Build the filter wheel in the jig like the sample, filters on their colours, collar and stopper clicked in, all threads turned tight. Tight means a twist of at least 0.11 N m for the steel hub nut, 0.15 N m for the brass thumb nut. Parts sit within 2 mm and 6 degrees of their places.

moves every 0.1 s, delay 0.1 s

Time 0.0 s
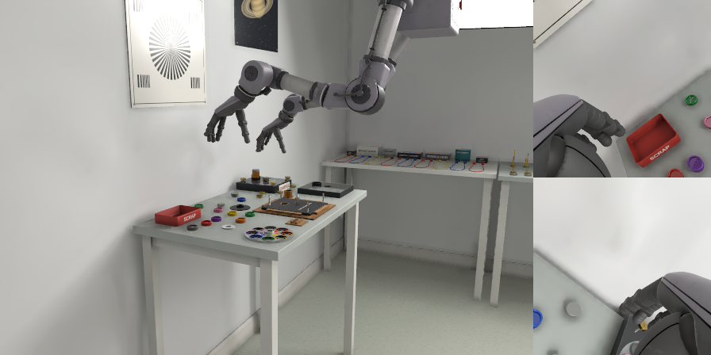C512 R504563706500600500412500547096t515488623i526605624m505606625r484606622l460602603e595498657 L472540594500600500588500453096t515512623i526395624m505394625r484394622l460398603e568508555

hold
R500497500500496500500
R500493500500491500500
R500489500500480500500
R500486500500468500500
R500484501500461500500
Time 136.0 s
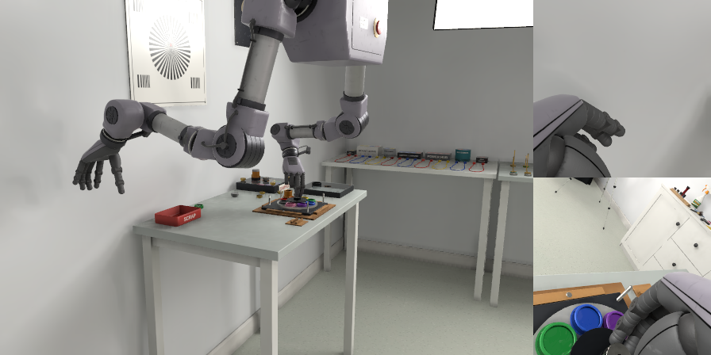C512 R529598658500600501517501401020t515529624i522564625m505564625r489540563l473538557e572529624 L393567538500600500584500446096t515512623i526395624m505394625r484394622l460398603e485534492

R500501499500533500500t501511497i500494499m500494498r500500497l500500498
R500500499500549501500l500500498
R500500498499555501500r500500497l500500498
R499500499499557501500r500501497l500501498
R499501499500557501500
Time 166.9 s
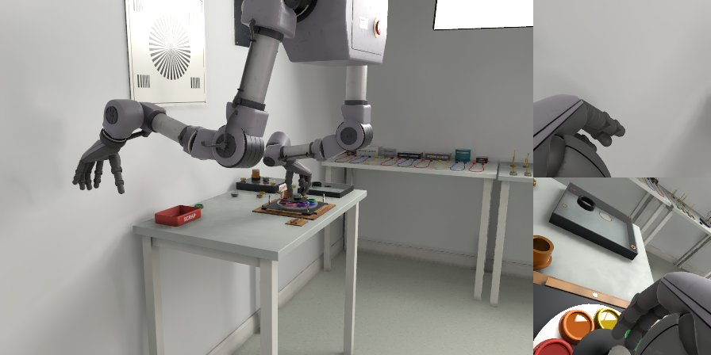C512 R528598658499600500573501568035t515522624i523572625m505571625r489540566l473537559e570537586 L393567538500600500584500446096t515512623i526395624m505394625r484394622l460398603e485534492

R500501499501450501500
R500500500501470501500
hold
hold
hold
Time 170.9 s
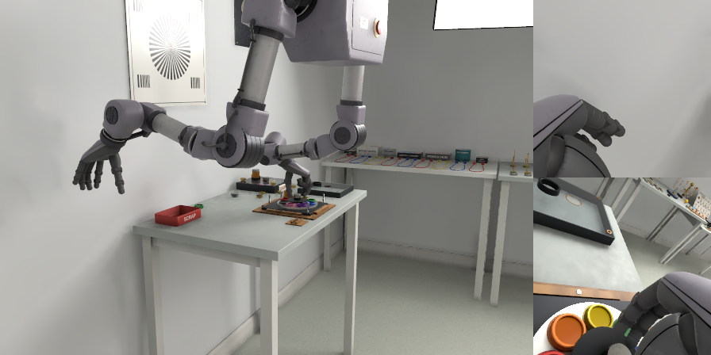C512 R529599658499600500592501540038t515520624i523574625m505573625r489540564l473538558e563537591 L393567538500600500584500446096t515512623i526395624m505394625r484394622l460398603e485534492

R500497500
R501489500i500499500
R505485498500494500500
R514491492500482500500
R524500484500470500500
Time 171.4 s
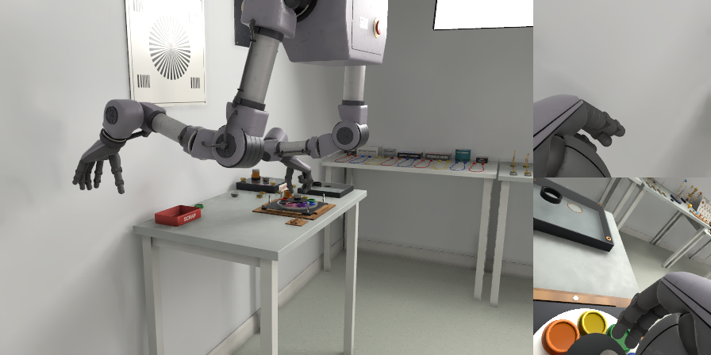C512 R530594657499600500589501546036t515521624i523572625m505573625r489540566l473538559e565537590 L393567538500600500584500446096t515512623i526395624m505394625r484394622l460398603e485534492

R533509480501461500500
R533513480501459500500
R526513484500468500500
R514510491500481500500
R505505497
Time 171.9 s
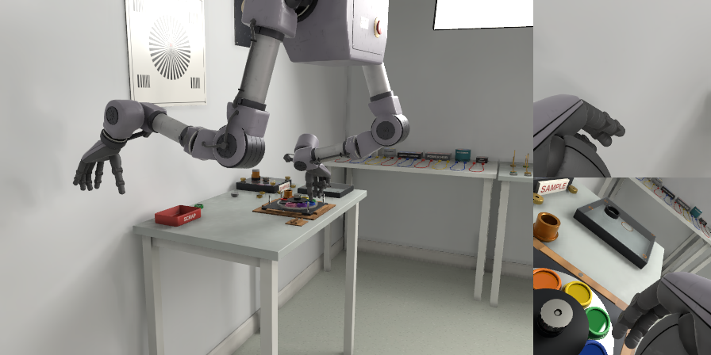C512 R545600648500600500544500590036t515521624i523572625m505573625r489540566l473538559e593531573 L393567537500600500584500446096t515512623i526395624m505394625r484394622l460398603e485534492

hold
R500500500500500501500
hold
hold
R500503500
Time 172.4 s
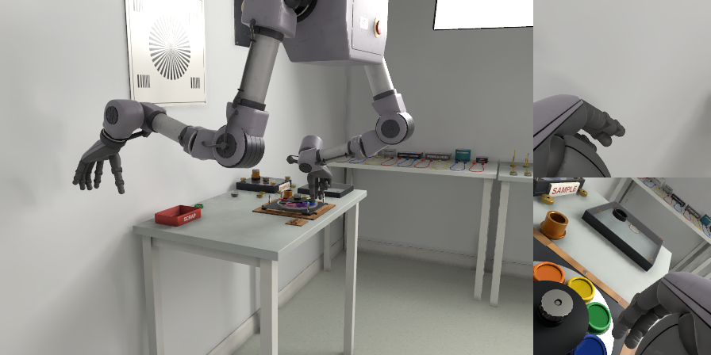C512 R545600648499600500543501590036t515521624i523572625m505573625r489540566l473538559e594530572 L393567538500600500584500446096t515512623i526395624m505394625r484394622l460398603e485534492

R500505499
R500506499
R499506500
R500505501
R500504501
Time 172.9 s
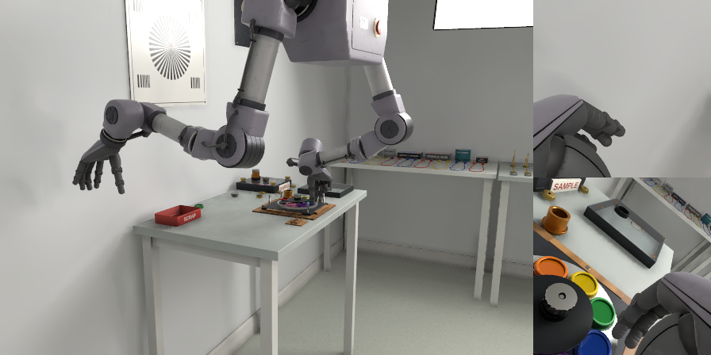C512 R545603648499600500543501590036t515521624i523572625m505573625r489540566l473538559e593530573 L393567538500600500584500446096t515512623i526395624m505394625r484394622l460398603e485534492

R500503501
R499501502
R499500503
R499500503
R499500502
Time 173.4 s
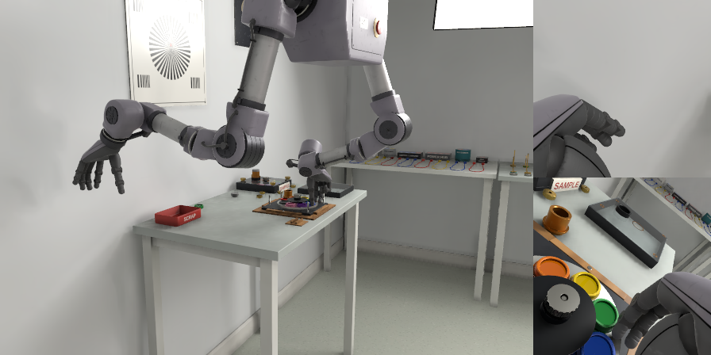C512 R545604649499600500543501590036t515521624i523572625m505573625r489540566l473538559e593531574 L393567538500600500584500446096t515512623i526395624m505394625r484394622l460398603e485534492

R499500502
hold
hold
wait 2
R500500501
R500500502
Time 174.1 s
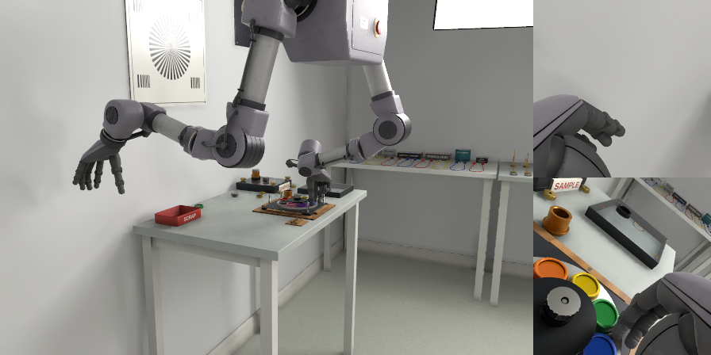C512 R545604649499600500543501590036t515521624i523572625m505573625r489540566l473538559e593531574 L393567538500600500584500446096t515512623i526395624m505394625r484394622l460398603e485534492

hold
hold
hold
R500488500
R500478500
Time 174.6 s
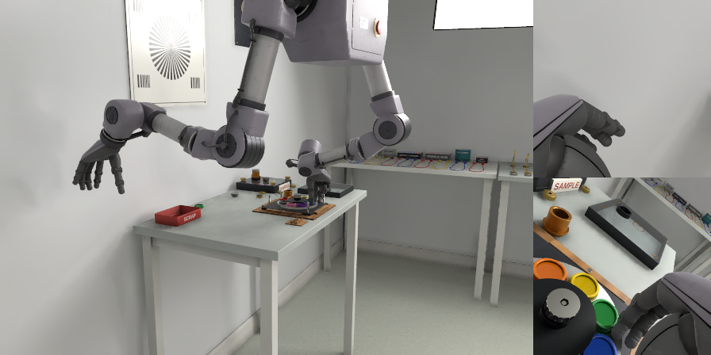C512 R545604650499600500543501590036t515521624i523572625m505573625r489540566l473538559e593531575 L393567538500600500584500446096t515512623i526395624m505394625r484394622l460398603e485534492

R500476500
R500480500
R500488500
hold
R500500500
